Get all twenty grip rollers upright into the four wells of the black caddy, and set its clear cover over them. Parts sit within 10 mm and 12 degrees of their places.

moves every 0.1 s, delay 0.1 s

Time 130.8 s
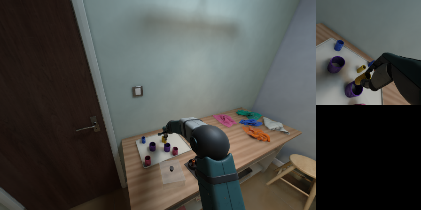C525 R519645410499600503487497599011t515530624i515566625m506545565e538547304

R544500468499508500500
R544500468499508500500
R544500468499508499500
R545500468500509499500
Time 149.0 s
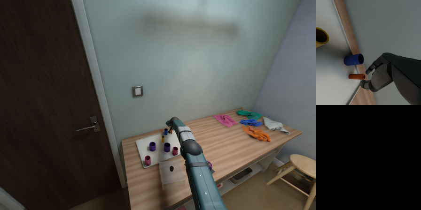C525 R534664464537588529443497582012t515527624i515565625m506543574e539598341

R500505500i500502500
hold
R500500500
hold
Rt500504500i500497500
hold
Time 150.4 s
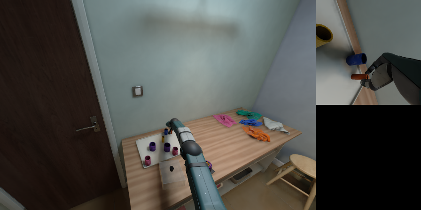C525 R534666464537588529443497582006t515531624i516560625m506543574e539599341

R500498500i500495499m500500497
R500491500t500505499m500500497
R500482500m500500497
R500467499m500500497
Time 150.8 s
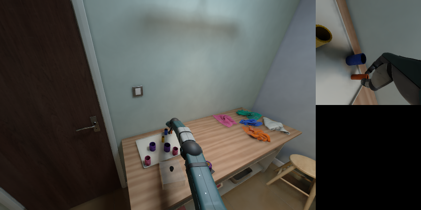C525 R534663464537588529443497582005t515532624i516560625m507544570e539597341

R502456496
R510458483500502500500t500506499i501494498m500500497
R518470468500503500500
R523483457500503500500
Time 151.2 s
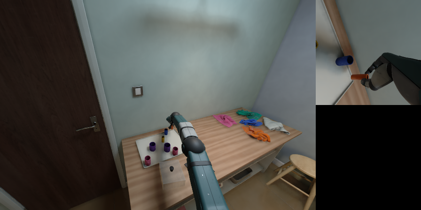C525 R537647460538588529445497583004t515532624i516559625m507544567e541579334

R525493452499504500500m500501498
R527499450499504500500
R528500450499504500500
R528501451499505500500
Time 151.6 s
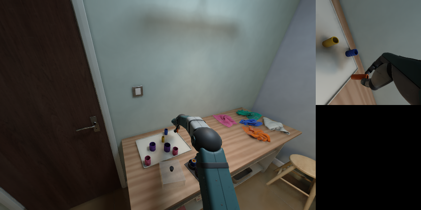C525 R546644442539588527448496586005t515532624i516559625m507545565e544563323

R528501451499505500500
R528501451499505500500
R528501451499506500500
R528501451499506500500
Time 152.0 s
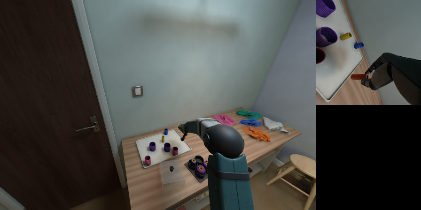C525 R559644418541588524455496589005t515532624i516559625m507545564e548547306

R528501451499506500500
R529500452499507500500
R528500454499507500500
R524501460499506500500
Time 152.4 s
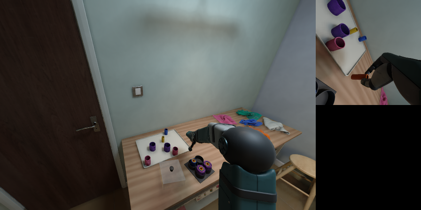C525 R570644397543588520464496593005t515532624i516559625m507545564e550540292

R519501469499505500500
R514501480499503500500
R508500490499502500500
R505500496
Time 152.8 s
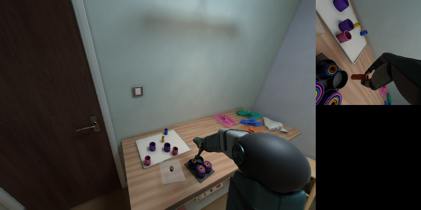C525 R576644386544588518469496595005t515532624i516559625m507545564e550538286

R502500499
hold
hold
hold
R501507501500501501500
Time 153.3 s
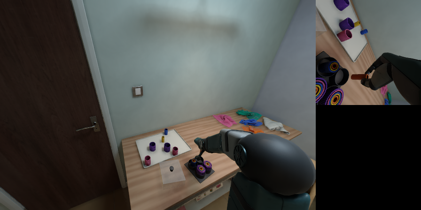C525 R577644385544588517470497595005t515532624i516559625m507545564e550538286

R502516502499502502500
R502529501
R501537500499501501500
R500536500
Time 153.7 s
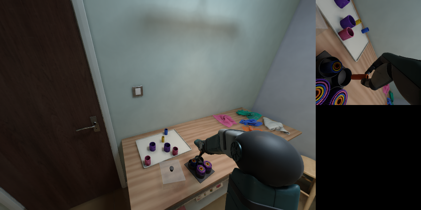C525 R577653385542589515472498596005t515532624i516559625m507545564e552541294

R499530500
R499520500
R500512500
R500505500
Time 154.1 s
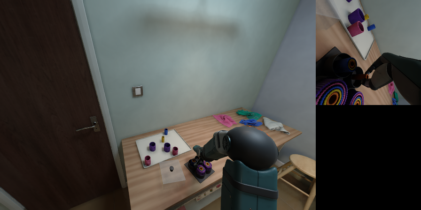C525 R577664385542590514473498596005t515532624i516559625m507545564e554545301

hold
hold
Rt501505499i500496499
Rt500502500i500499500
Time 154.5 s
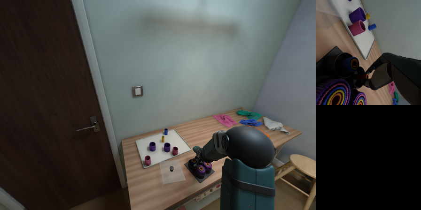C525 R577665385542590514473498596005t515532624i516559625m507545564e554545301

R500500500t500499500i500501500
Rt500497500i500503500
Rt500495500i500504500
Ri500504500
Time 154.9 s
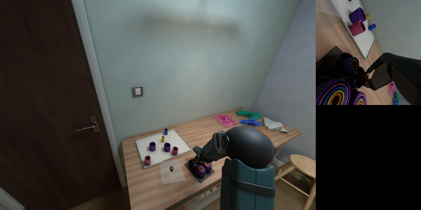C525 R577665385542590514473498596008t515530624i516562625m507545564e554545301

Ri500504500m500500502
Rm500497504
Rm500498505
Rm500500503
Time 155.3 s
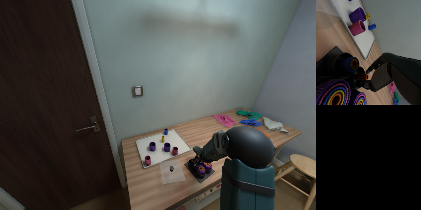C525 R577665385542590514473498596013t515527624i516566625m507544566e554545301

R500499500m500500502
R500493500m500500502
R498485501
R489478509500500502500m499500502
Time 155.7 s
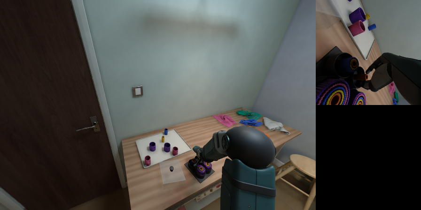C525 R577664385542590514472498596013t515527624i516567625m507543570e554545300

R478475518500500505500m499500502
R469482526499500507500m500500502
R462491531499500508500m500501502
R459498533499500509500
